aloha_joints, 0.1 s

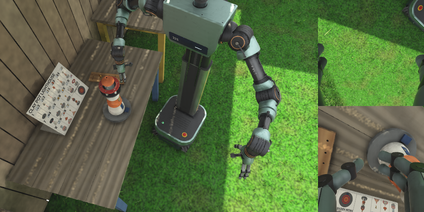R joints -38 59 122 44 -64 -22, 291 -380 211, 13 5 -99, 63 77 12, 22, tips 0 -20 145, 12 19 146, -12 19 147. L joints 15 50 88 50 -103 33, 466 511 339, 1 -1 -100, -83 -56 0, 126, tips 0 79 143, 12 -78 144, -12 -78 144. Torso joints 882. Base. Camera 949 322 1444, -43 -26 -87, -52 85 0
[0.263, 0.866, 1.535, 0.872, -1.803, 0.569, 1.00, 0.000, 0.079, 0.143, 0.012, -0.078, 0.144, -0.012, -0.078, 0.144, -0.671, 1.029, 2.127, 0.760, -1.109, -0.376, 0.17, 0.000, -0.020, 0.145, 0.012, 0.019, 0.146, -0.012, 0.019, 0.147, 0.882, 0.000, 0.000, 0.000]

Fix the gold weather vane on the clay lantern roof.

[0.262, 0.866, 1.536, 0.871, -1.803, 0.570, 1.00, 0.000, 0.080, 0.143, 0.012, -0.078, 0.145, -0.012, -0.077, 0.145, -0.725, 1.062, 1.985, 0.773, -0.931, -0.374, 0.18, 0.000, -0.020, 0.145, 0.012, 0.019, 0.146, -0.012, 0.020, 0.147, 0.881, 0.000, 0.000, 0.000]
